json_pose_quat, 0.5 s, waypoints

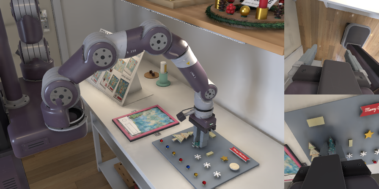R 513 -303 808, 0 1 -100, 0 -100 -1, 25. L 110 447 901, 0 -1 -100, 0 -100 1, 94. Base. Camera -91 -960 1495, 42 77 -48, 87 -49 -3
{"right": {"position": [0.513, -0.303, 0.808], "rotation": [0.003, -1.000, -0.002, 0.002], "gripper": 0.025}, "left": {"position": [0.110, 0.447, 0.901], "rotation": [0.005, 1.000, 0.000, 0.000], "gripper": 0.094}, "base": [0.000, 0.000, 0.000]}

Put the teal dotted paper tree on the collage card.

{"right": {"position": [0.495, -0.269, 0.831], "gripper": 0.001}, "left": {"position": [0.110, 0.447, 0.902]}}
